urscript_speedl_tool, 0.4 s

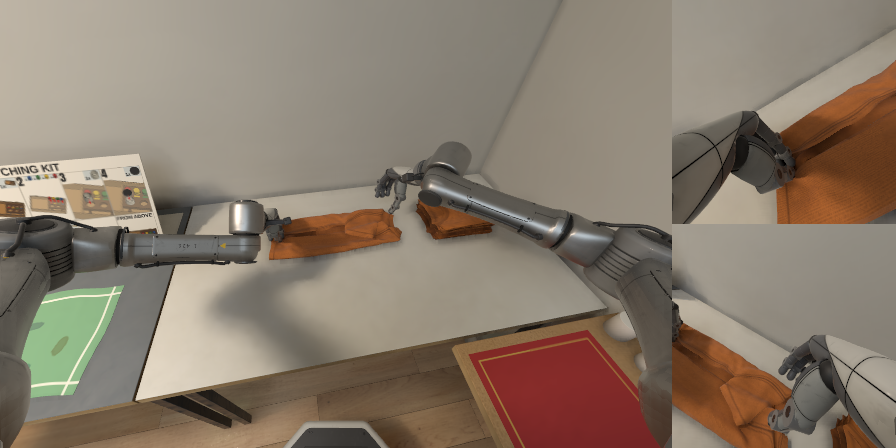R 147 507 578, -26 97 -4, -31 -5 95, 54, tips 13 16 134, 25 86 135, 7 86 135, -11 87 131. L -182 624 540, 14 99 3, 17 0 -99, 0, tips 17 -42 134, 25 -55 135, 6 -55 133, -11 -51 131. Base. Head 0 46. Camera 641, 0 72 69, 100 0 0

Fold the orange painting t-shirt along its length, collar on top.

speedl(in_tool([0.000, 0.000, 0.000, 0.00, 0.00, 0.00]), a=5) # right
rq_move(121) # right
set_thumb([0.000, 0.000, 0.000]) # right
set_index([0.000, 0.000, 0.000]) # right
set_middle([0.000, 0.000, 0.000]) # right
set_ring([0.000, 0.000, 0.000]) # right
speedl(in_tool([0.002, 0.003, -0.028, 0.01, -0.01, -0.02]), a=5) # left
rq_move(33) # left
set_thumb([-0.022, 0.128, 0.000]) # left
set_index([0.004, -0.141, 0.002]) # left
set_middle([0.000, -0.124, 0.006]) # left
set_ring([0.000, -0.139, 0.005]) # left
set_base([0.000, 0.000, 0.000])
set_head([0.00, 0.00])
